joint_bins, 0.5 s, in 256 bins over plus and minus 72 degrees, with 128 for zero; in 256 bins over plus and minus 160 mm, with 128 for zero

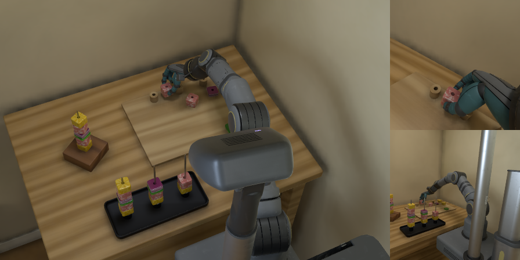R joints 16 52 7 63 40 40 -32, 673 -5 52, -3 44 -90, 100 6 0, 16, tips 13 20 104, 13 60 105, 6 37 58. Torso joints 455. Base. Camera -440 434 1368, 56 -27 -79, -41 -91 2

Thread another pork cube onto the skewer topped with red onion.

134 104 138 140 125 160 110 2 128 128 128 128 128 128 128 128 126 128 128 128 128
